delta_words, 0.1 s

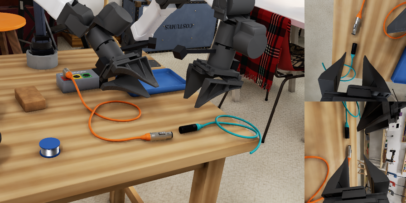R 30 384 835, 61 55 -58, 38 -84 -39, 43. L 132 392 812, -17 98 -10, -42 2 91, 50. Camera 484, 4 45 89, 100 -9 0

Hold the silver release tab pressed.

done
